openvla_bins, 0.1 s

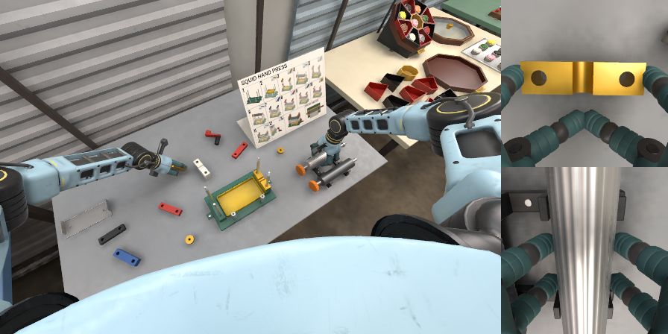R 305 -42 818, 1 47 88, -53 -75 40, 40, tips 18 -28 130, 19 28 130, -19 27 130, -19 -28 130. L -324 4 793, 9 17 98, 96 26 -14, 83, tips 19 48 131, 19 -51 131, -19 -5 124, -19 5 124. Base. Camera 740, 0 -47 -88

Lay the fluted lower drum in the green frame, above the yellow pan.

128 128 128 128 128 128 51 128 136 125 128 117 122 128 117 122 128 140 122 128 128 128 128 128 128 156 128 128 128 128 128 128 128 128 128 128 128 128 128 128 128
